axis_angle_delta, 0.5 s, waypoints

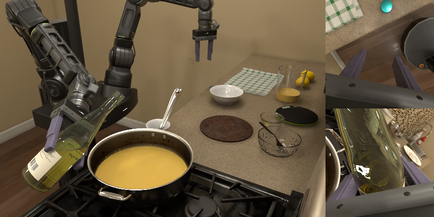R 519 -559 1084, 54 -79 -29, -35 -52 78, 77. L 413 420 1055, 0 0 -100, -62 -78 0, 55. Camera 1029 -922 1483, -49 76 -44, 84 54 -2

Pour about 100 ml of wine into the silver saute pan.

right position: 0.0 0.0 0.2; rotation: -0.85 0.52 0.01 0.3; gripper: 6.6
left position: 0.0 0.0 0.0
